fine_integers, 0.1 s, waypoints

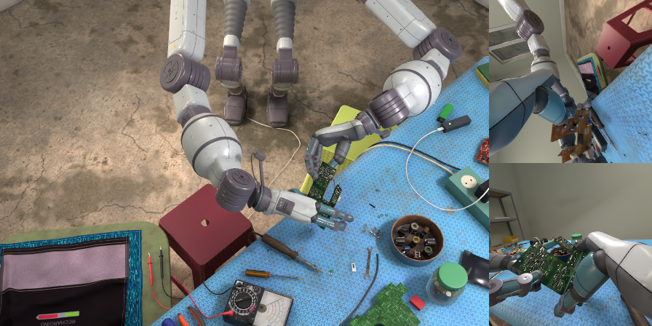R 978 209 79, -34 65 -68, 63 69 35, 119, tips 21 -16 151, 30 133 152, 6 119 154. L 894 192 111, 88 -32 -36, 38 92 12, 0, tips 21 -54 151, 30 -63 155, 7 -63 155. Camera 1746 44 1397, -56 -3 -83, -6 100 0
97773,20939,7943,-7252,-23466,-7646,11900,2128,-1647,15069,2982,13259,15237,606,11859,15429,89359,19166,11116,4597,18819,-1434,0,2052,-5384,15128,3006,-6328,15485,655,-6308,15525

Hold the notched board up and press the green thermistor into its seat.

97769,20944,7951,-7251,-23466,-7648,11900,2132,-1581,15027,2971,13159,15247,606,11358,15428,89349,19124,11105,4530,18807,-1383,0,2395,-7839,13984,2849,-4132,14448,703,-5099,14850
